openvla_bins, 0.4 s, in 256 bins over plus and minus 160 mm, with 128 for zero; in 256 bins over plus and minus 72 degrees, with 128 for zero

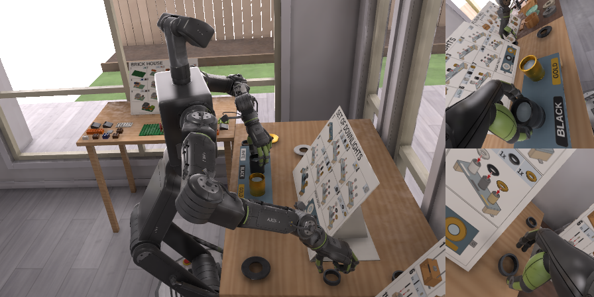R 320 345 1080, 8 85 52, 100 -8 -2, 58, tips 15 10 124, 24 83 125, 6 83 125, -10 40 66, -21 39 60. L 136 38 1468, 9 84 54, -46 -44 77, 54, tips 15 -12 125, 24 -82 126, 6 -81 125, -9 -40 66, -22 -40 59. Base. Camera 1752, -8 -85 -52

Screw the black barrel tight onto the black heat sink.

128 128 128 128 128 128 154 128 128 128 128 128 128 128 128 128 128 128 128 128 128 128 128 128 128 127 127 127 97 128 114 126 127 135 127 128 134 126 127 128 126 129 128 126 128 128 128
